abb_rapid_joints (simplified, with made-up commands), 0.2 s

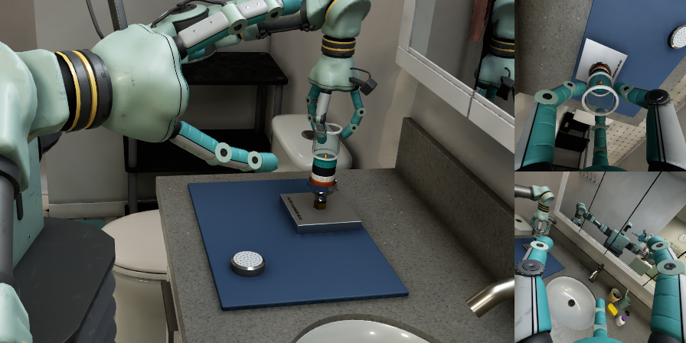R joints 97 51 -34 140 -129 83 -58, 395 -104 488, 71 70 -7, 70 -71 -1, 142, tips 0 -82 147, 71 41 147, -71 41 147. L joints 111 60 -97 65 -133 132 -154, 512 520 194, 0 0 -100, -36 -93 0, 46, tips 0 31 146, 27 -16 146, -27 -15 146. Torso joints 313. Base. Camera 441 -700 675, -4 90 -43, 99 8 6
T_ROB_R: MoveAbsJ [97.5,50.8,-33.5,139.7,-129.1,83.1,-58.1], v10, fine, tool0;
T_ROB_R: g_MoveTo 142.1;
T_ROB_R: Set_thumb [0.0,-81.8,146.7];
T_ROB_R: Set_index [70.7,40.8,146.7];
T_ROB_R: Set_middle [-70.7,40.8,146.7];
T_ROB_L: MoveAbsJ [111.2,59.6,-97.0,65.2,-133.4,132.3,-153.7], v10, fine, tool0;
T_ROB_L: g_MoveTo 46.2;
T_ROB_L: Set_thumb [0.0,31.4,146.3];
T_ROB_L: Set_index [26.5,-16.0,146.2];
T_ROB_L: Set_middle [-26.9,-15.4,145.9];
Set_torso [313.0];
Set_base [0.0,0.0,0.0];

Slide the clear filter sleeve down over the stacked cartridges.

T_ROB_R: MoveAbsJ [97.4,50.8,-33.5,139.7,-129.1,83.1,-58.1], v10, fine, tool0;
T_ROB_L: MoveAbsJ [108.8,60.5,-95.6,66.9,-132.7,130.2,-151.6], v80, fine, tool0;
T_ROB_L: g_MoveTo 31.2;
T_ROB_L: Set_thumb [0.0,19.4,142.3];
T_ROB_L: Set_index [10.8,-7.5,140.2];
T_ROB_L: Set_middle [-11.1,-6.6,139.9];
Set_base [-0.1,0.1,0.0];
